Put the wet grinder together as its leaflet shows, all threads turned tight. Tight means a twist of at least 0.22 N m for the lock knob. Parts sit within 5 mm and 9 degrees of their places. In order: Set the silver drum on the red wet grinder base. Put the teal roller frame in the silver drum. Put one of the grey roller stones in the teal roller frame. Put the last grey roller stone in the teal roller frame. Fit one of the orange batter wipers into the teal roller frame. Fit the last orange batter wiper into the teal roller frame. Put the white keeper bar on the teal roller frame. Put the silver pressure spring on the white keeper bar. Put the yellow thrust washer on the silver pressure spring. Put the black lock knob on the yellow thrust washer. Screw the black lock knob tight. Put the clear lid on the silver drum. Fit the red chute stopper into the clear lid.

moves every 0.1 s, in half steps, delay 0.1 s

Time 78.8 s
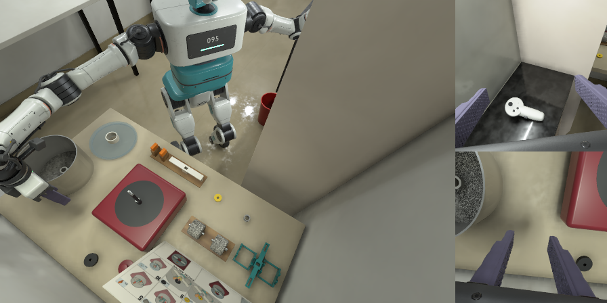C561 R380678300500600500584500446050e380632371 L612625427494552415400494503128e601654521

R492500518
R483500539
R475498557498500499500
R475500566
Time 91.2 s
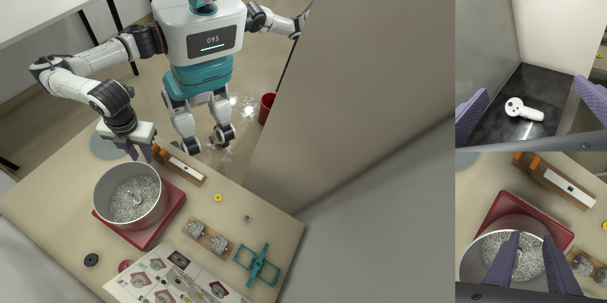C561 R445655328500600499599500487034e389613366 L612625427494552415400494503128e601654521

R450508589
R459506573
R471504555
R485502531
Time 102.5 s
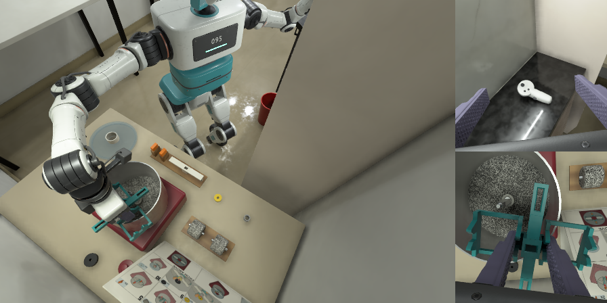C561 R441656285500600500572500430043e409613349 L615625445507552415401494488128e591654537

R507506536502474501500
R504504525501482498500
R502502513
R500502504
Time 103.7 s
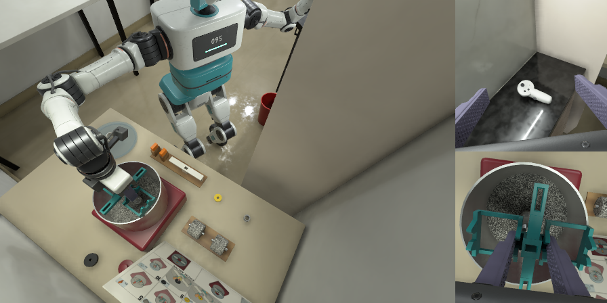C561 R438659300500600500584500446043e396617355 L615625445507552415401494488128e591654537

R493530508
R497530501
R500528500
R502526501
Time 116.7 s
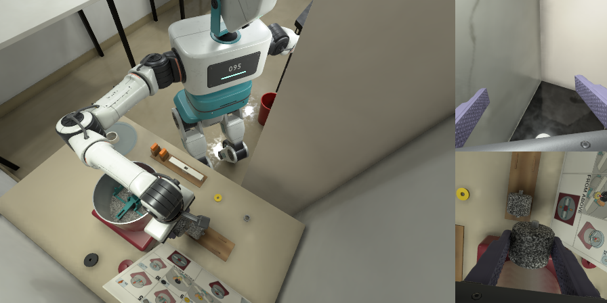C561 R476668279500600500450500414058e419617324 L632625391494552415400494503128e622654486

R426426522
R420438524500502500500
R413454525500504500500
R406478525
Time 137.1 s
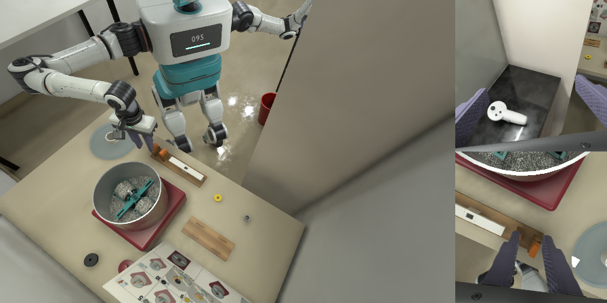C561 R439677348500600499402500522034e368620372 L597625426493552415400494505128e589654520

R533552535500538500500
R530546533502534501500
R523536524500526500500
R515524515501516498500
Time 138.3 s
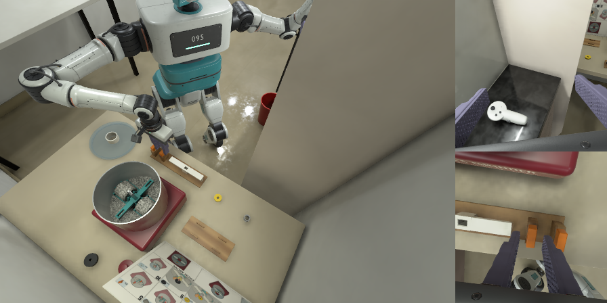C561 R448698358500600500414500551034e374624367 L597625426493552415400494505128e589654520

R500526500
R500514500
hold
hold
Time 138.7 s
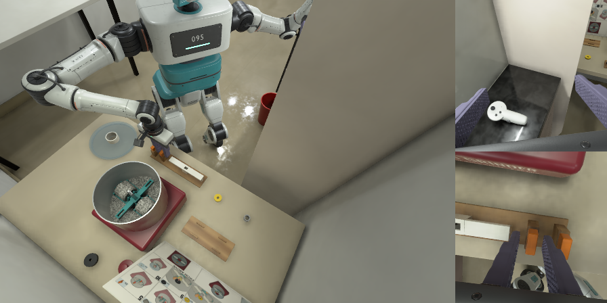C561 R448704358500600500414500551034e374626367 L597625426493552415400494505128e589654520

R500500500500500500466
hold
hold
hold
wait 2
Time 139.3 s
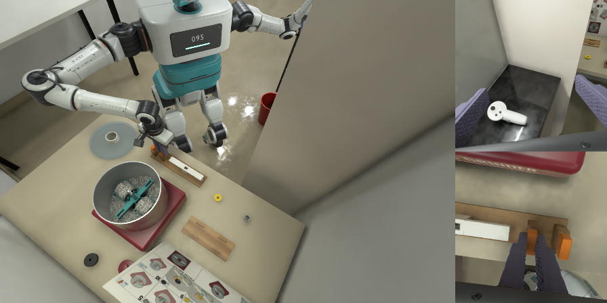C561 R448704358500600500414500551013e374626367 L597625426493552415400494505128e589654520

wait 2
R500474500
R500446500e498474503
R499426497
R499418493
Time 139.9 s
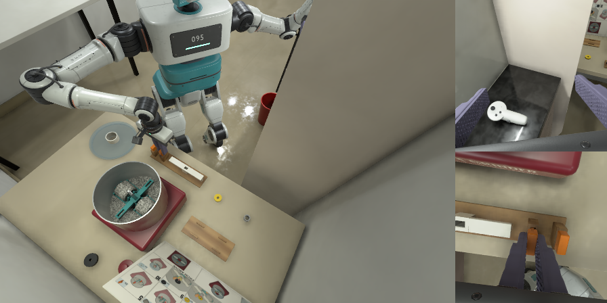C561 R448701358500600500414500551013e374624367 L597625425493552415400494505128e589654520

R494412478
R488410461
R485408453
R486408451
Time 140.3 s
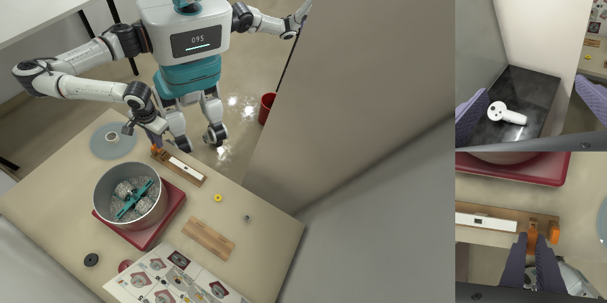C561 R447680353500600500414500551013e373618368 L597625426493552415400494505128e589654520

R487408449499502502500
R487410449
R485412448e519466495
R482418442e521462496
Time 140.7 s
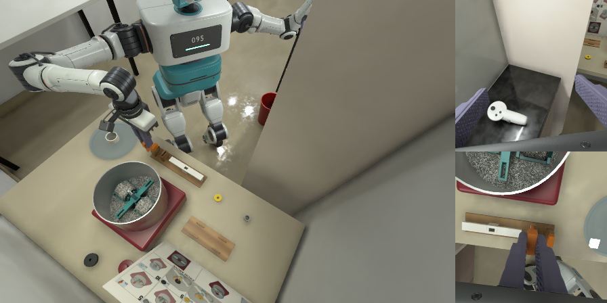C561 R444662344500600501414500552013e376613367 L597625426493552415400494505128e589654520

R480434429e522458498
R477456414498502499500e525456500
R471478404e528470495
R470496398497502501500
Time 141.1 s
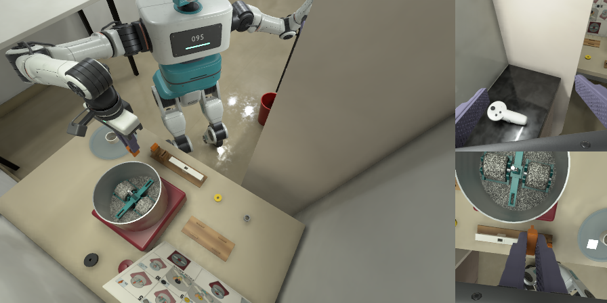C561 R440646330500600501414500552013e381604367 L597625426493552415400494505128e589654520

R470512398
R472522402
R478524421
R484520443
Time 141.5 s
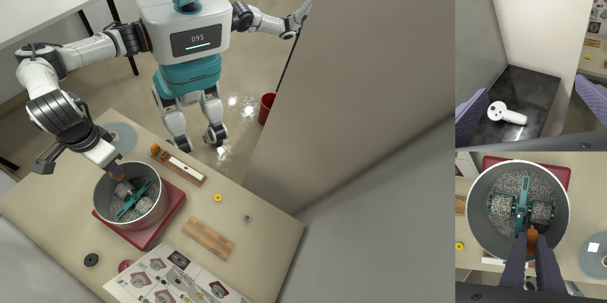C561 R433646306501600502415500553013e390602363 L597625426493552415400494505128e589654520

R490514469
R497506489
hold
hold
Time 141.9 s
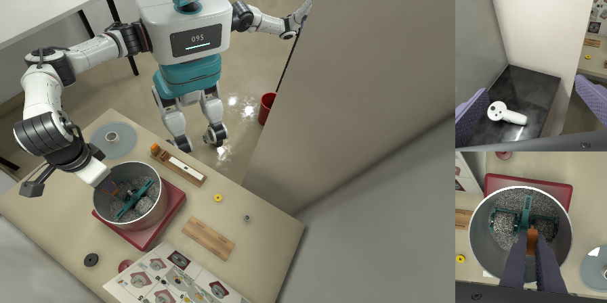C561 R430649299500600500415500553013e395603361 L597625426493552415400494505128e589654520

hold
hold
R501502498
hold
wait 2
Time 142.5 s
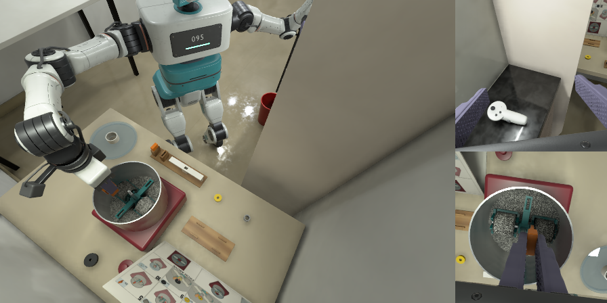C561 R431649298500600500415500553013e395603361 L597625426493552415400494505128e589654520

R495504476500504500500
R491510454
R493528455500504500500
R495546468
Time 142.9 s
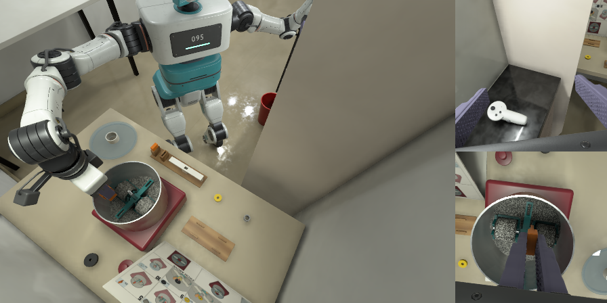C561 R429650294501600501416500554013e401603359 L597625426493552415400494505128e589654520

R495560481
R497568494
R500562500
R502548501
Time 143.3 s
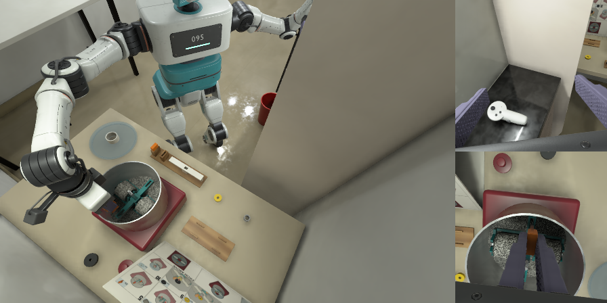C561 R429662289500600500417500555013e401609358 L597625426493552415400494505128e589654520

R500534500
R500528500
R500524500
R500524500
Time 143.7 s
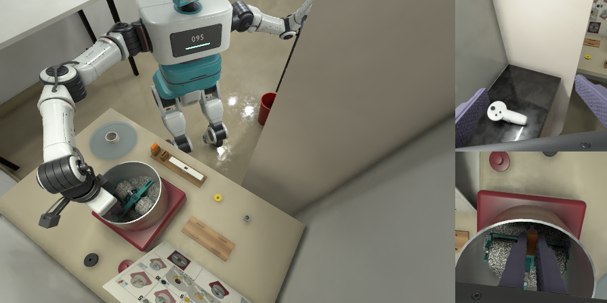C561 R429671289500600500417500555013e399613357 L597625426493552415400494505128e589654520

R500526500
R500530500
R500534500
R500532500
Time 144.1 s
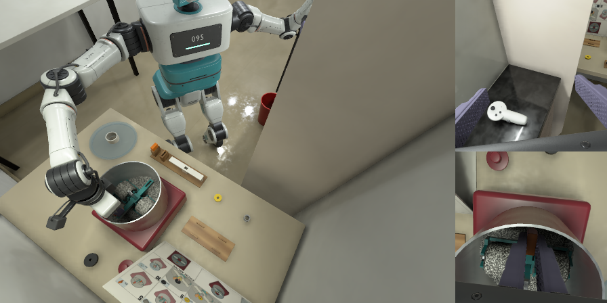C561 R429677289500600500417500555013e397615357 L597625426493552415400494505128e589654520

R500518500
R498506499
hold
hold
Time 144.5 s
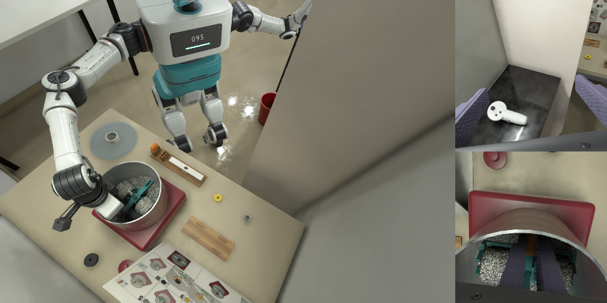C561 R429681289500600500417500555013e397617357 L597625426493552415400494505128e589654520

R500502500499502502515
hold
R500502500500500500500
hold
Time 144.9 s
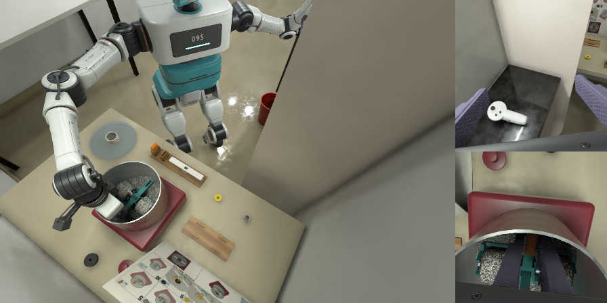C561 R429681289500600500417500556020e397617357 L597625426493552415400494505128e589654520

R500494500500500500506
R500470500
R502444505
R503424527
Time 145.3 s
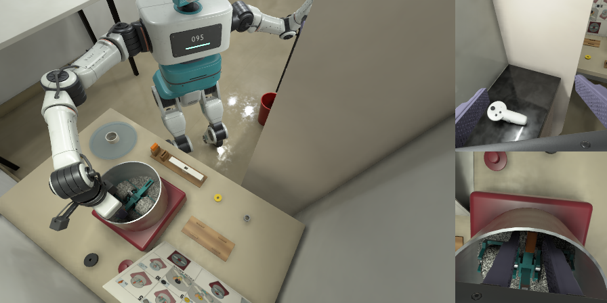C561 R429677289500600500417500556034e397616357 L597625425493552415400494505128e589654520

R505412549e464458519
R506412563e457458524
R508422576502498501500
R510440588
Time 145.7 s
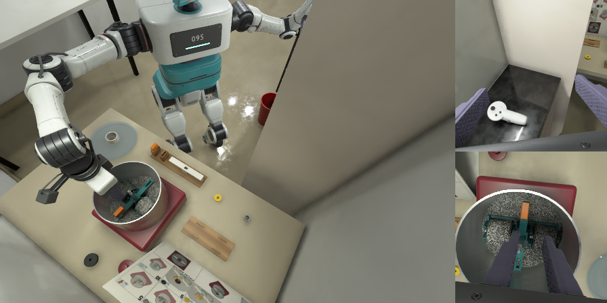C561 R430661298500600499417500556034e390608361 L597625426493552415400494505128e589654520

R511460600
R510484609
R514504611
R514526606503498499500
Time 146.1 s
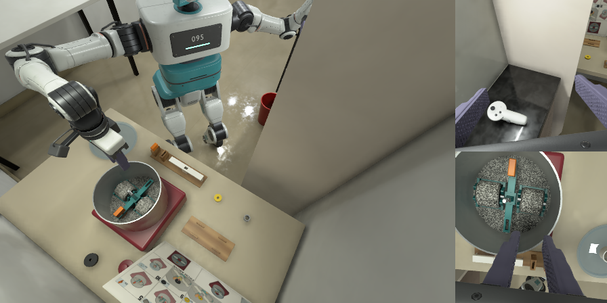C561 R432652322499600499416500555034e379606367 L597625426493552415400494505128e589654520

R512546601
R509566590
R509582578
R508590571
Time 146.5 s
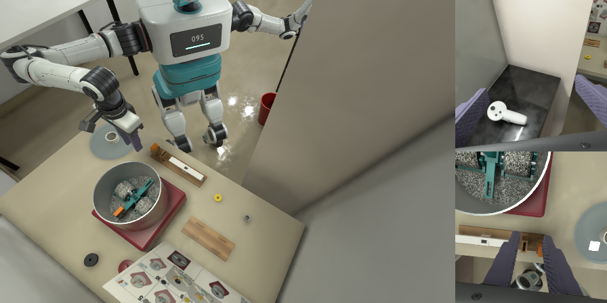C561 R435663342499600499416500554034e369612372 L597625426493552415400494505128e589654520

R508590568e478522515
R508590568
R508586564501498498500
R506570554
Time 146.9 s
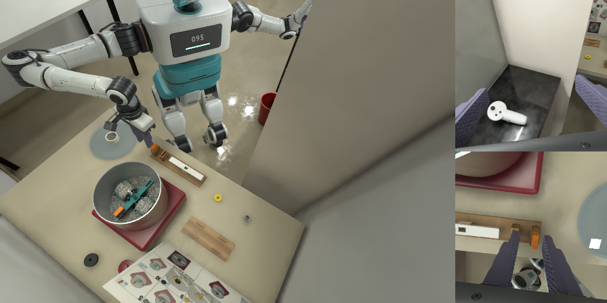C561 R436680355499600499416500554034e364617375 L597625426493552415400494505128e589654520

R504550539
R502528522
hold
hold
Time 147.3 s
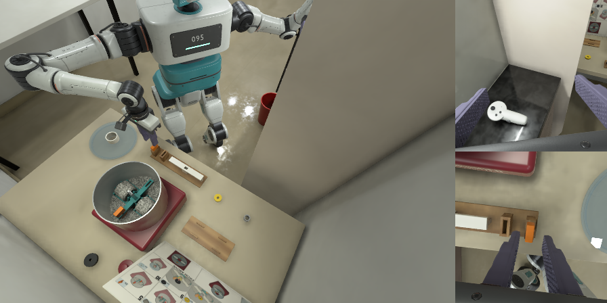C561 R437692364500600500416500554034e363621376 L597625426493552415400494505128e589654520

hold
hold
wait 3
R501518498500498500500
R503536499500496500500
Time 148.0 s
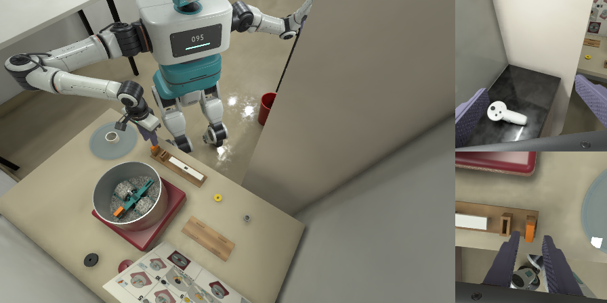C561 R437692364500600500416500554034e363621376 L597625426493552415400494505128e589654520

R503546499
R503546499500498500500
R502538501
R502526501
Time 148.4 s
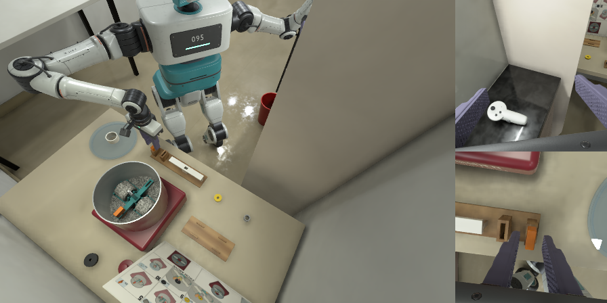C561 R438701364500600500414500552034e364623375 L597625426493552415400494505128e589654520

R500514500
hold
hold
R500498500500500500466
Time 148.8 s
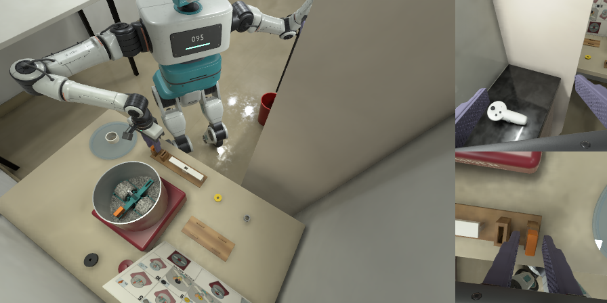C561 R438704364500600500414500552034e365624374 L597625426493552415400494505128e589654520

hold
R500500500
hold
hold
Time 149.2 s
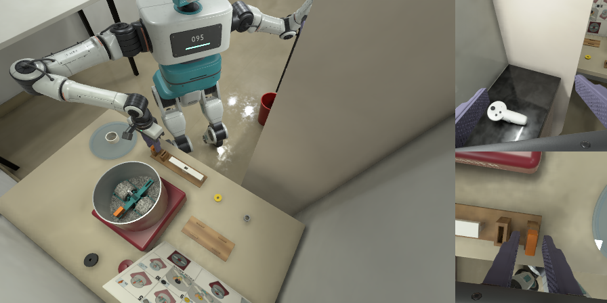C561 R438704364500600500414500552034e365624374 L597625426493552415400494505128e589654520

hold
hold
hold
R500476500
R501450498e501482503
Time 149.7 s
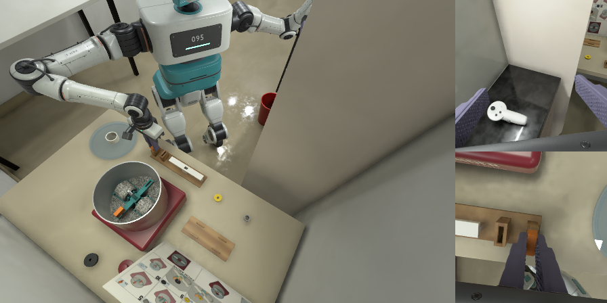C561 R438704364500600500414500552013e365624374 L597625426493552415400494505128e589654520

R501430498e497474505
R500420496
R504412481
R506410464
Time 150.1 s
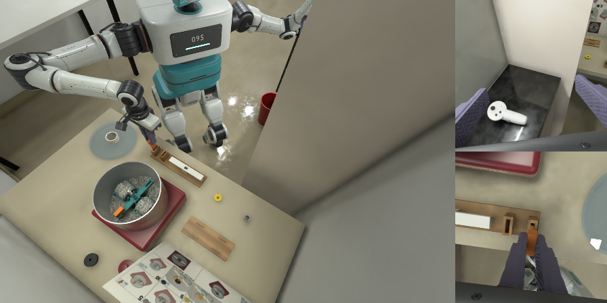C561 R438688363500600500414500552013e364620376 L597625426493552415400494505128e589654520

R507410458
R507408456
R507408456500502500500
R508410454
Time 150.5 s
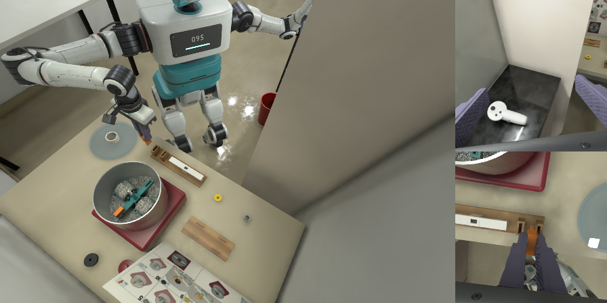C561 R439670355500600500414500552013e367614373 L597625426493552415400494505128e589654520

R510416446e534462485
R510426437e539462483
R512450422499502502500e543470481
R513476407
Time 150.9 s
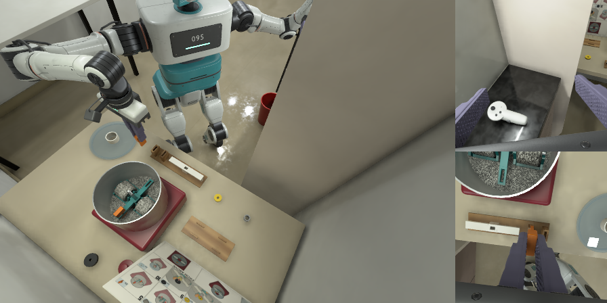C561 R441652343500600501415500552013e374606370 L597625426493552415400494505128e589654520

R516494399
R514502402
R511504419
R508504440
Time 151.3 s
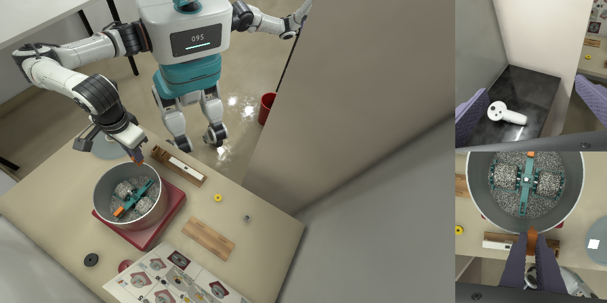C561 R444648321500600502415499553013e386603364 L597625425493552415400494505128e589654520

R504502468
R501502489
hold
hold
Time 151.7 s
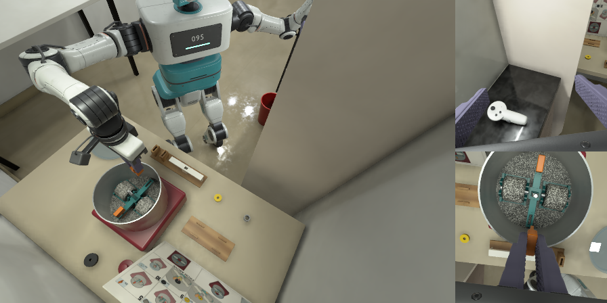C561 R445649315500600500415500553013e391603362 L597625426493552415400494505128e589654520

hold
hold
R503524499500504500500
R503550499500506500500
R503568499
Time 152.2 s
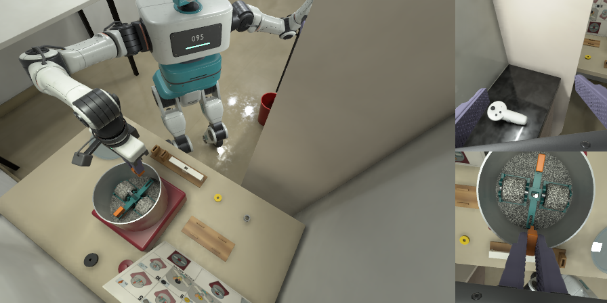C561 R445651315500600500416500554013e391604362 L597625426493552415400494505128e589654520

R500570500
R500562500
R500550500e490514501
R500538500e492508502
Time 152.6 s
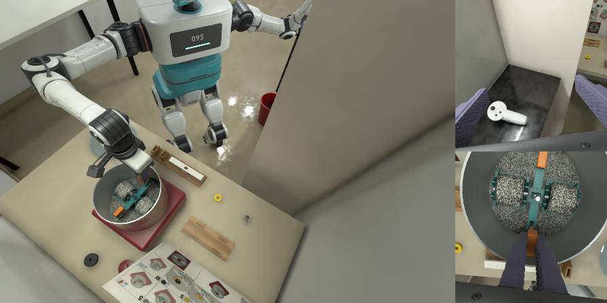C561 R446666315499600500417499555013e388609361 L597625426493552415400494505128e589654520

R500528500
R500522500
R500522500
R500528500
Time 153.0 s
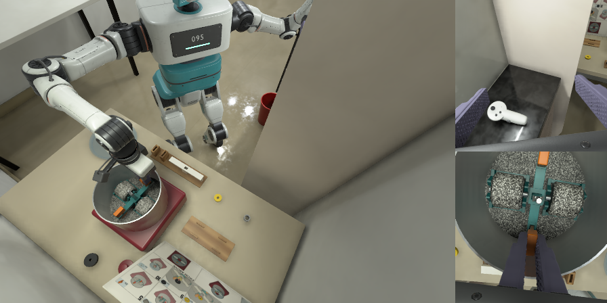C561 R446672315500600500417500555013e388611361 L597625426493552415400494505128e589654520

R500532500
R500534500
R500532500
R499520502
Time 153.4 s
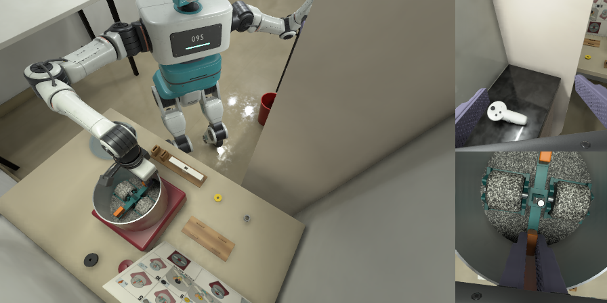C561 R446679315500600500417500555013e387614361 L597625426493552415400494505128e589654520

hold
R500502500
hold
R500502500500500500515
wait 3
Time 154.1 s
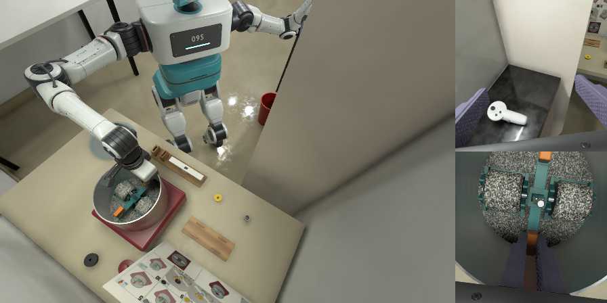C561 R446681315500600500417500555013e387615361 L597625426493552415400494505128e589654520

hold
hold
R500494500
R500474500
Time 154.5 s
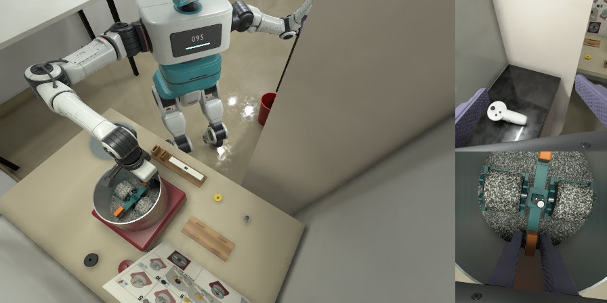C561 R446681315500600500417500555028e387615361 L597625426493552415400494505128e589654520

R501450498498498499517
R501436498494488499500
R502432497489476499500
R504438497486470497500
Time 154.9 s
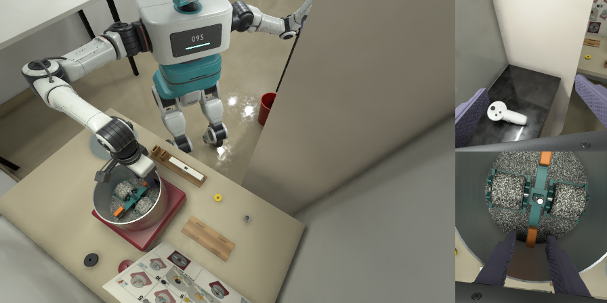C561 R446674315500600499416501554045e386612362 L597625426493552415400494505128e589654520

R511448501486468497500
R519460506486468497500
R530472512486468497500
R540484518484468496500e494490506
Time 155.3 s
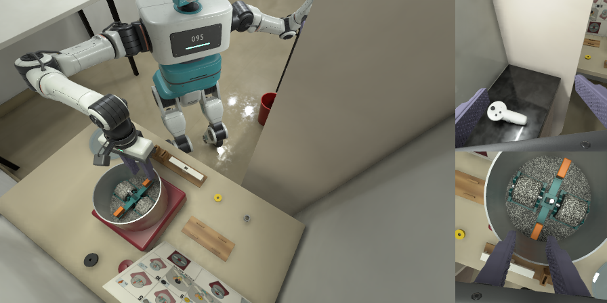C561 R448660315504599488405508530045e384609364 L597625426493552415400494505128e589654520

R548494525484468496500
R551500528486468497500
R551504528486468497500
R543514526486468497500
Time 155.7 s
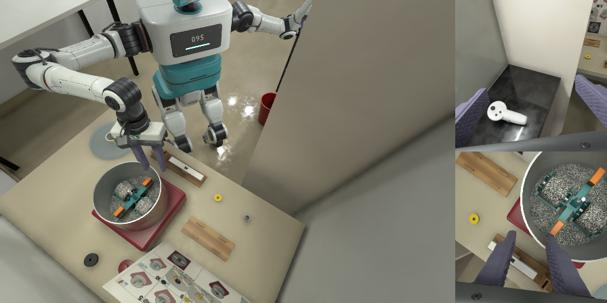C561 R456658319510597479401512508045e383608365 L597625426493552415400494505128e589654520

R534522526486468497500
R524534527486468497500
R515542527485468494500
R509546525485466494500
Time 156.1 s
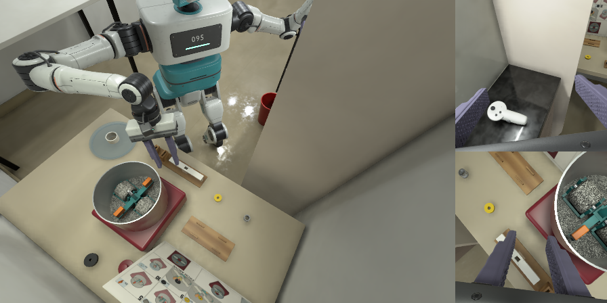C561 R466663326519594471403513479045e381610365 L597625426493552415400494505128e589654520

R506550526486466497500
R507552529486468497500
R507552529486468497500
R505550528486468497500e469518519
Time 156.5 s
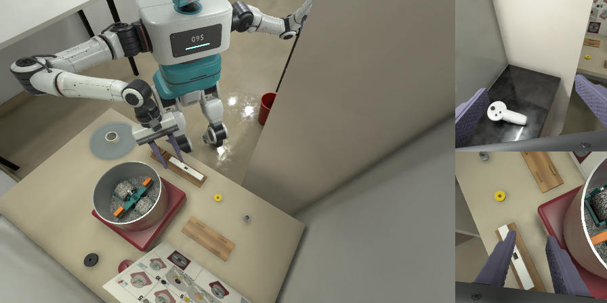C561 R468674331530589466412512454045e373617368 L597625426493552415400494505128e589654520

R505552528486468497500
R506550526486468497500
R505552528486468497500
R505552528486468497500
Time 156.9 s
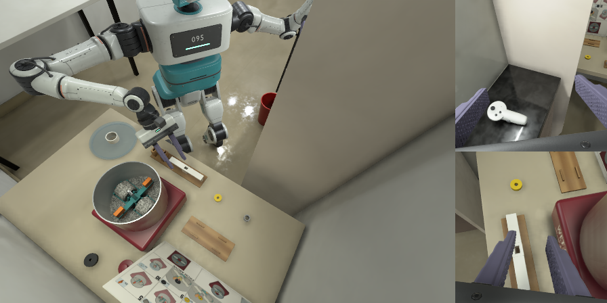C561 R469685337540585465426508433045e368622372 L597625426493552415400494505128e589654520

R507548529486470497500
R505540524489474496500
R502528517492482498500
R501516510497490498500
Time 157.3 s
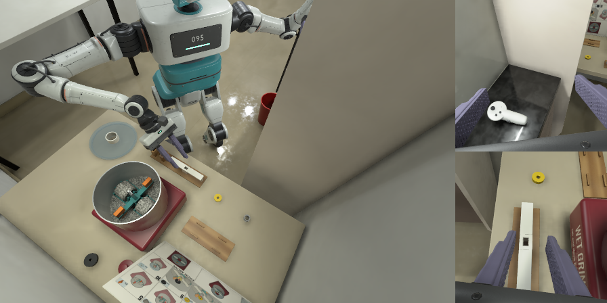C561 R470695343550580466443501418045e363626375 L597625426493552415400494505128e589654520

hold
R500500500500500500500
hold
R500504500
